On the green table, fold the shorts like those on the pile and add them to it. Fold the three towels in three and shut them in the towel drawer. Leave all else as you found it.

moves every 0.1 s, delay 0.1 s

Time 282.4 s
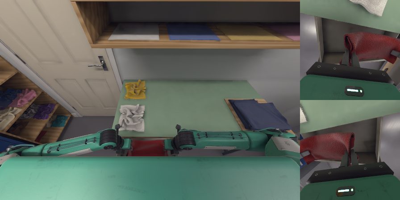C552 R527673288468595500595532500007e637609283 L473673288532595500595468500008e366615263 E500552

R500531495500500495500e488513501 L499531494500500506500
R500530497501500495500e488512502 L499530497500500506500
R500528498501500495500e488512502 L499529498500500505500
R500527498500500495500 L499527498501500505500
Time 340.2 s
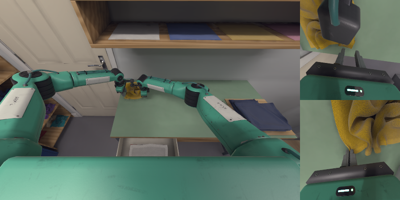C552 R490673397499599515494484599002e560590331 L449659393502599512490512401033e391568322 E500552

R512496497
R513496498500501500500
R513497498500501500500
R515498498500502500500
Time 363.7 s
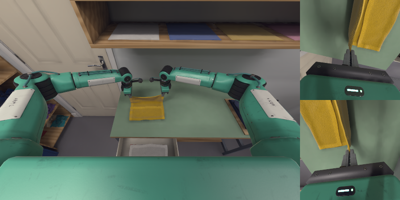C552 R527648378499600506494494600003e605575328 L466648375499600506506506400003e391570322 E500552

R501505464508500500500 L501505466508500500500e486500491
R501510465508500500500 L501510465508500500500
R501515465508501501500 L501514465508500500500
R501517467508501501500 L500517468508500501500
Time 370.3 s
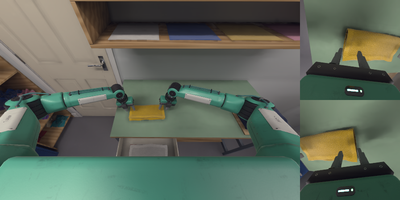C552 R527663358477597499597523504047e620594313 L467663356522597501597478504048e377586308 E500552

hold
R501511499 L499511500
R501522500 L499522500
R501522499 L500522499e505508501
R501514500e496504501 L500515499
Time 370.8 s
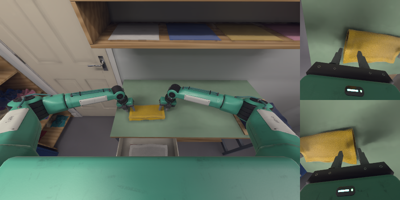C552 R528668358477597499597523504047e619596312 L466668356522597501597478504048e378588308 E500552

R500510499 L500510500
R500509499501500500495 L500509499500500500494
R499506499 L501505499
R498502499500500501494 L503503499500500499494
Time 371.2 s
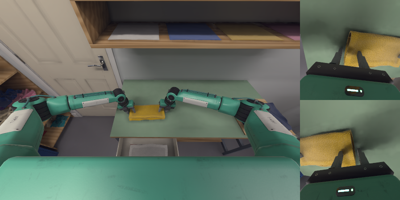C552 R528674358477597499597523504043e618597312 L466673356522597501597478504043e379590308 E500552

L504503499500500498500
R497501499500500501490 L504503499500500498490
R496501499500500502490 L505503499500500498490
R497500499500500502496 L503502499500500499495
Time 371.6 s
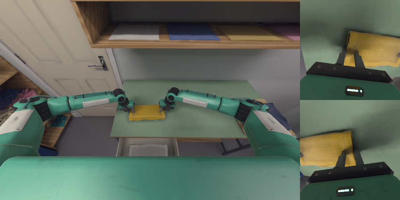C552 R527674359476597499597524504027e618598312 L467674356524597501597476504028e380590308 E500552

R497501499 L504502499501500498500
R498501499500500501492 L505502499500500498490
R497500499 L504502499500500498500
R499502499500500501494 L504502499500500499494
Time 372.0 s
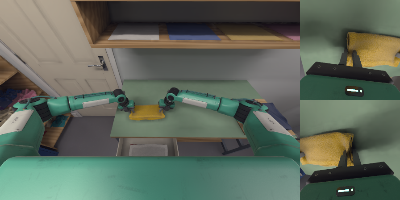C552 R525674358474596499596526504016e618598312 L468674356526597501597474504016e380591308 E500552

R499501499 L504502499500500499500
R499502499499500501494 L504503499500500499494
R498502499499500501494 L505503499
R498502499500500501495 L503504498500500499500
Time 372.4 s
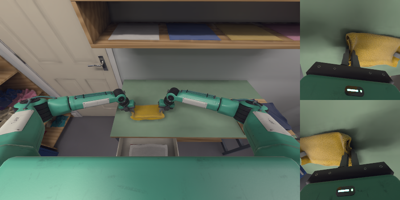C552 R525674358472596499596528504010e618599312 L469673357527596502596473504008e380591308 E500552

R497502499500500500495 L504504498
R497502499500500501495 L504504498500501498500
R497502499
hold
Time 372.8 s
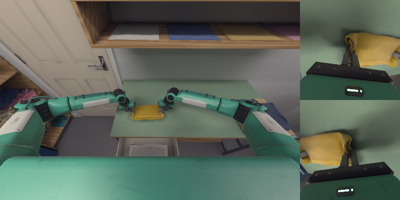C552 R524674359471596499596529504009e617599312 L470673357529596502596471504008e380591308 E500552

L503504498499500500500
hold
hold
R498496499500500501500 L503498498500500499500
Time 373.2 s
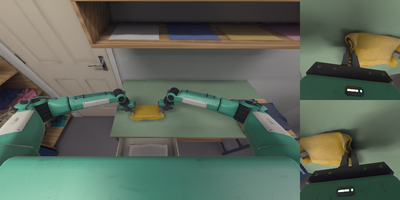C552 R524674359471596499596529504009e617599312 L470673357529596501596471504008e380591308 E500552

R499490498500500502500 L502492497500500498500
R500486498500500503500 L501488498500500497500
R501485498 L500485498500500497500
R501484499500500502500 L500484497500500497500
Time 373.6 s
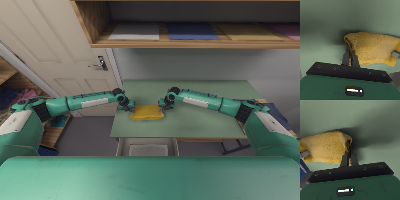C552 R524670358468595499595532504008e619598310 L470670356531595501595469504007e378590306 E500552

R501484499500500503500 L500484497
R501484497 L500484496500500498500
R501484493500500502500 L500484494500501498500e494492498
R501484489500500502500 L501484489500501498500e493492497
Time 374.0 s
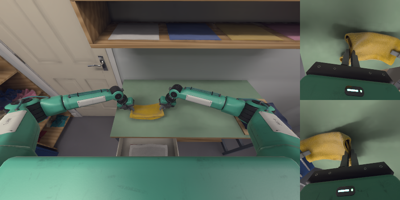C552 R524664357466594499594534504008e621596310 L470664355534594501594466504007e376588305 E500552

R502484486500500502500 L501484486500500498500e492492496
R501484483500500502500 L501484484500500498500e491494494
R501485482 L501485484
R501490488500500501500 L500490489
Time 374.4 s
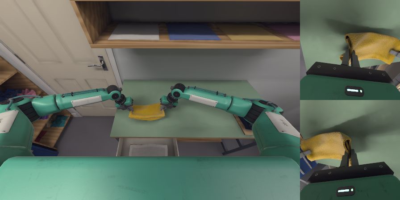C552 R525657352463593499593537504008e626594308 L470657350537593501593463504007e372585303 E500552

Re502496500 L500496495
hold
hold
hold
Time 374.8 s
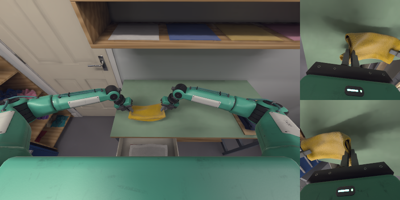C552 R525655349463593499593537503008e627593307 L470655347537593501593463503007e371584302 E500552

R500499498
R500499497
L501499498
hold
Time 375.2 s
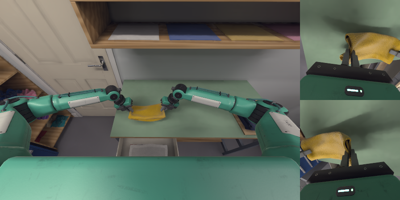C552 R525655349463593499593537503008e628593307 L470655347537593501593463503007e371584302 E500552

R500499499
hold
hold
R501499481 L501499482
R501499463500501501500 L502499464501501500500
